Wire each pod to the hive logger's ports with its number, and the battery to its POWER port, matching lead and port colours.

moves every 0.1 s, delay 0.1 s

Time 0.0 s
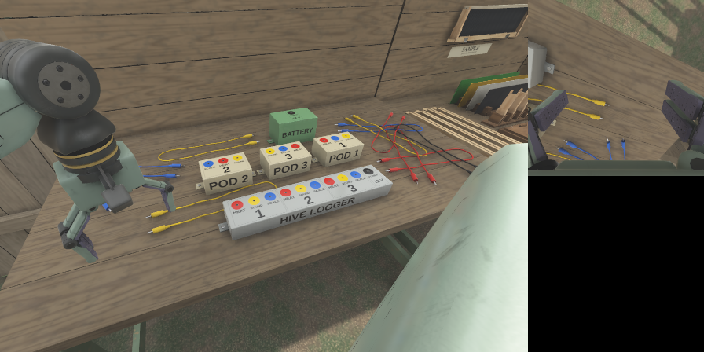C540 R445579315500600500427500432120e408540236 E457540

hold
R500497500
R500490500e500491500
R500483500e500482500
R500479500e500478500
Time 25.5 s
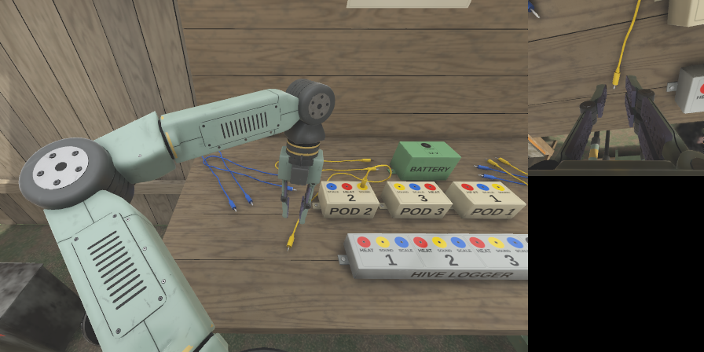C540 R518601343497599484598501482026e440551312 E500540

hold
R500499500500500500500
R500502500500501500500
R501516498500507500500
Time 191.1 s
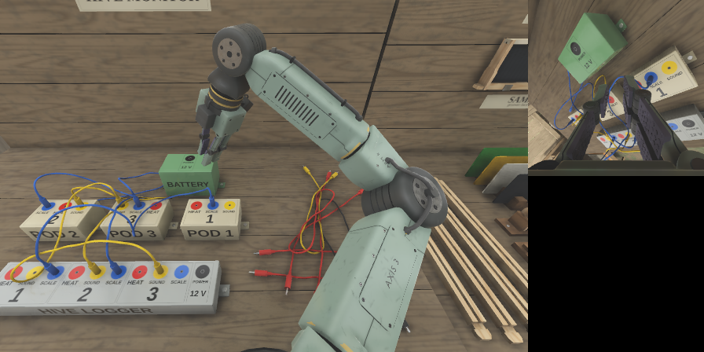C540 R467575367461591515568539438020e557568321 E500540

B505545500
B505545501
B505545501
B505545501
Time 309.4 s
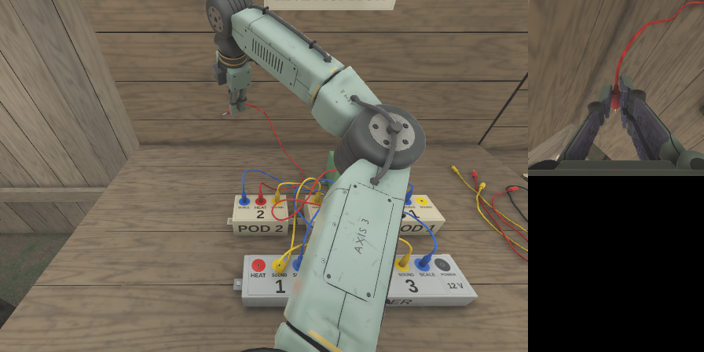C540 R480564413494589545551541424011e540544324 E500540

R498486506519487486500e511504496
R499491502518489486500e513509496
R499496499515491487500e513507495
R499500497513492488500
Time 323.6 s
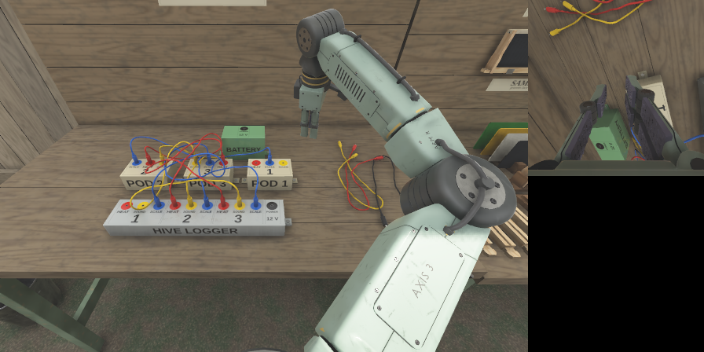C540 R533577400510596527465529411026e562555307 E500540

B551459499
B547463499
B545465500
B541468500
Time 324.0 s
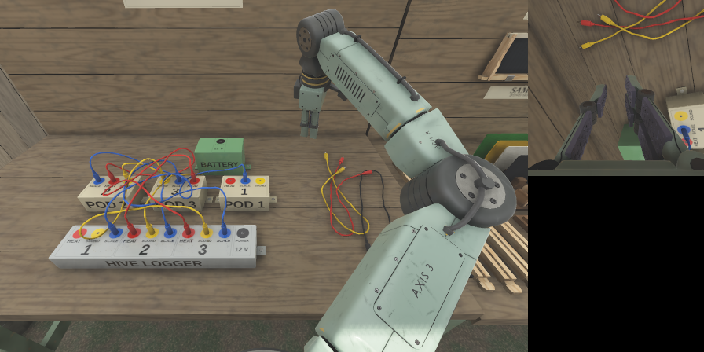C540 R533577400510596527465529411026e562555308 E500540

B535473500
B529477499
B523481500
B518486500
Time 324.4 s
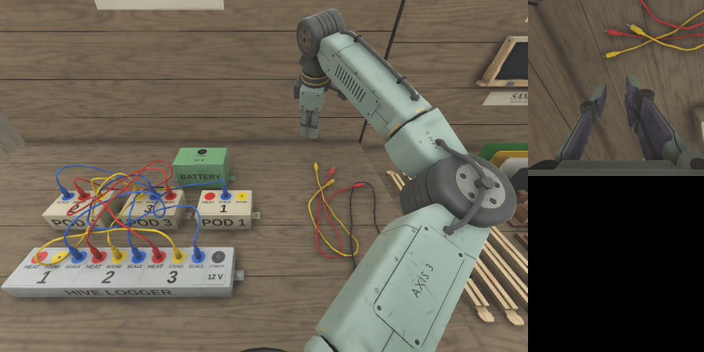C540 R533577400510596527465529411026e563555309 E500540

B511492500
hold
hold
hold
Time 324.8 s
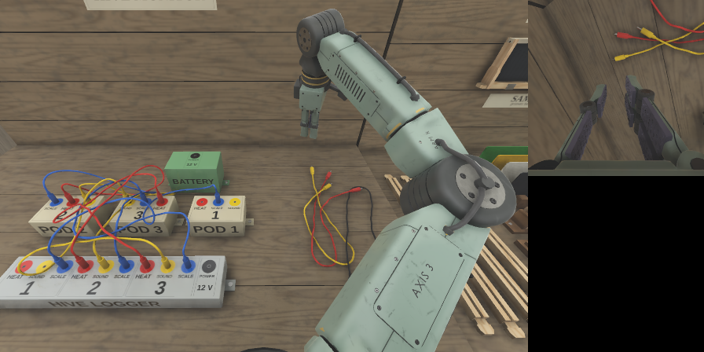C540 R533577400510596527465529411026e564555310 E500540

hold
hold
hold
hold
R505502500499507502500
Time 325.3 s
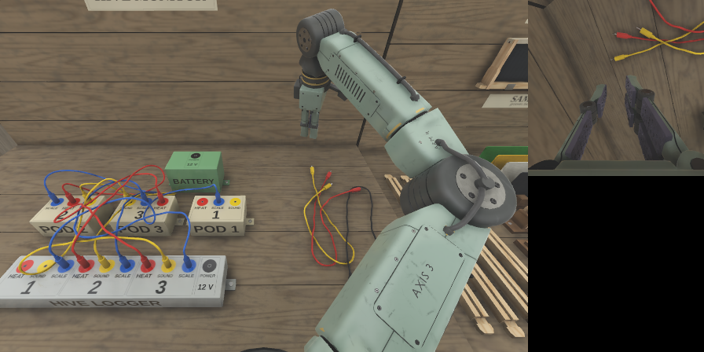C540 R533577400510596527465529411026e564555310 E500540

R509504501497515505500
R512506501496521506500e496491501
R514507501495524506500e496488498
R516506500496526506500e497494500
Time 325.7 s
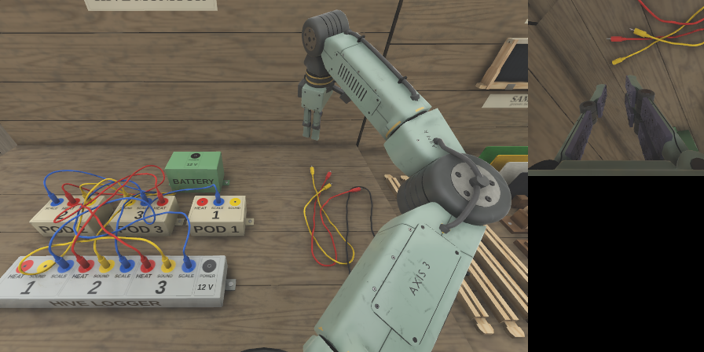C540 R536578401509597522448523418026e563554311 E500540

R514508500498526506500e499500502
R513509500500526504500
R513509499501527504500
R513510499502526504500
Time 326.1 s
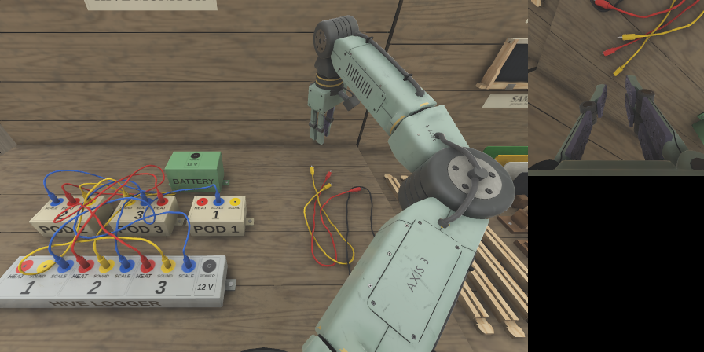C540 R542581401508599515419515444026e563553311 E500540

R512511499502526504500
R510511499502526504500
R509511499503527504500e507504494
R509513499503527504500
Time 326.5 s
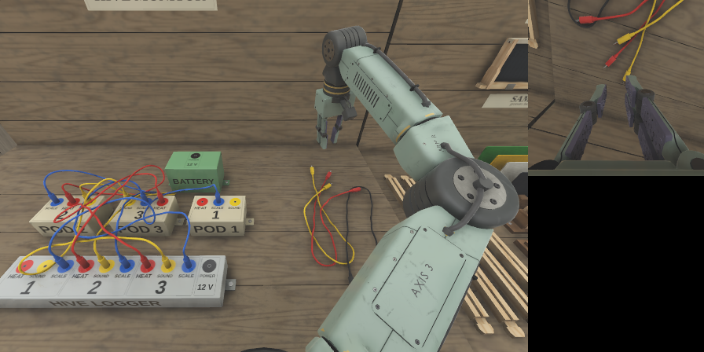C540 R547586400508599515403511479026e565556310 E500540

R508514498502526504500
R507516498502527504500
R506515499502525504500
R504514499502523503500e504506497
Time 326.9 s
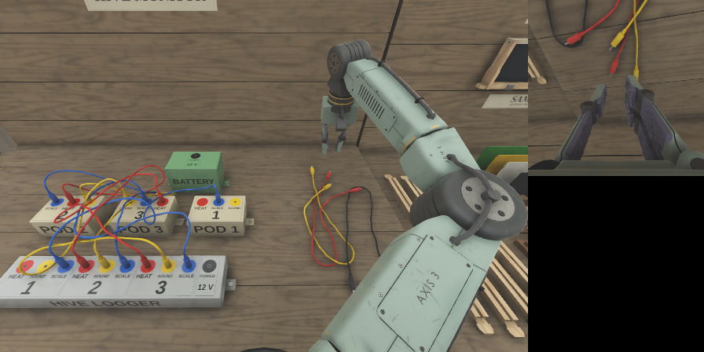C540 R551592400508598515402505520026e568560307 E500540

R502514499501519503500e503503497
R501517498501512502500
R501520498
R500515499500501500500
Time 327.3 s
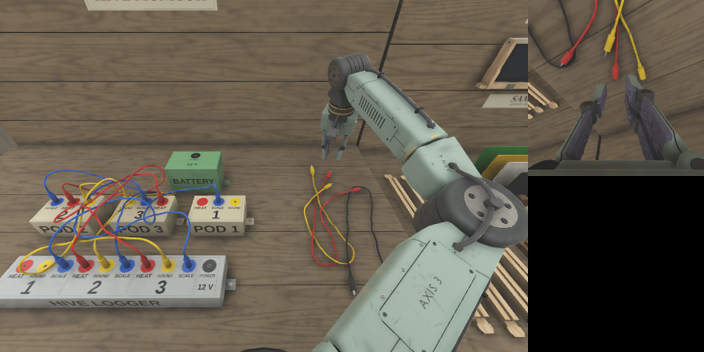C540 R552598399508598515411500546026e570562306 E500540

hold
hold
hold
R500516500500501500500
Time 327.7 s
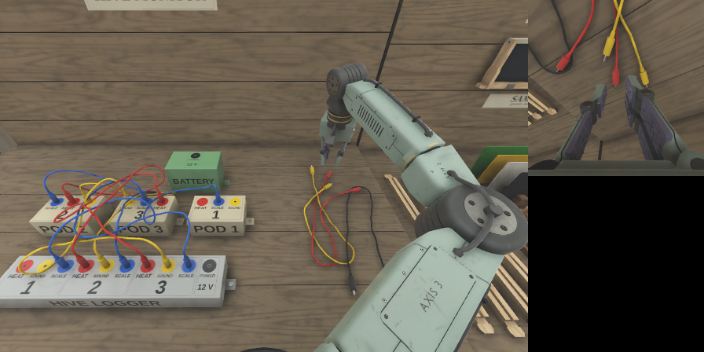C540 R552602399508598515412500547026e571565306 E500540

R500532500500502500500
R500535500500502500500
R500528500e504512496
R500519499
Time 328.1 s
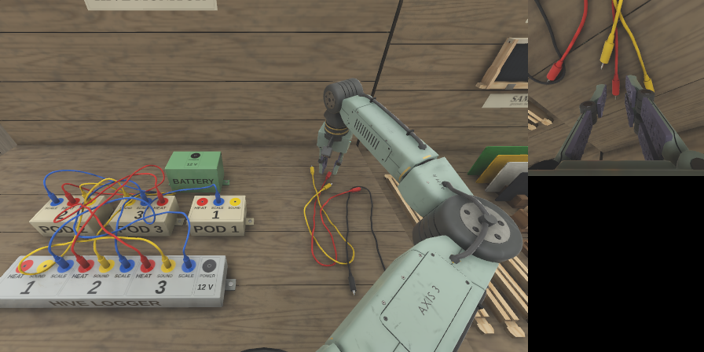C540 R552612399509598515413500549026e572571305 E500540

R501514499
R500507500
R500502500
hold
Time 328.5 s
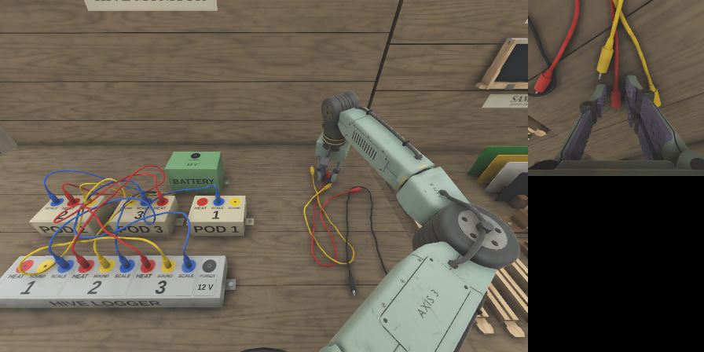C540 R552618399509598515413500549026e573573304 E500540

hold
R500501500500500500474
hold
hold
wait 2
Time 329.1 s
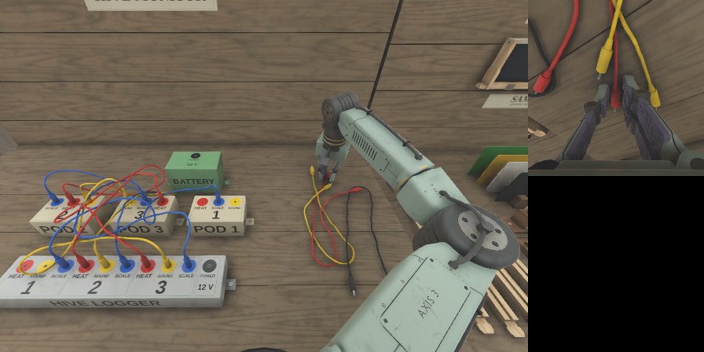C540 R552619399508598515413500549015e573573304 E500540

hold
hold
hold
hold
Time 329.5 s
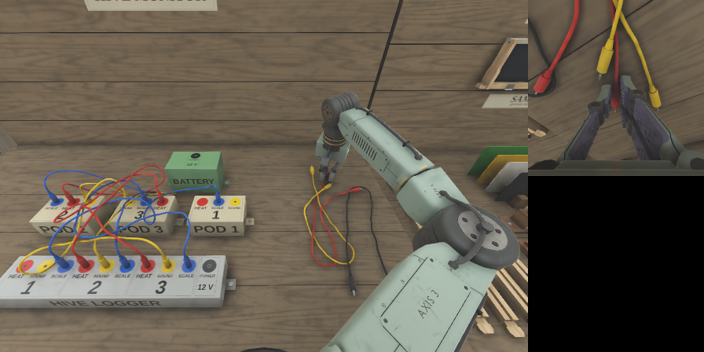C540 R552619399508598515413500549011e573573304 E500540

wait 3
R500501500
hold
hold
R500488498
R499473497
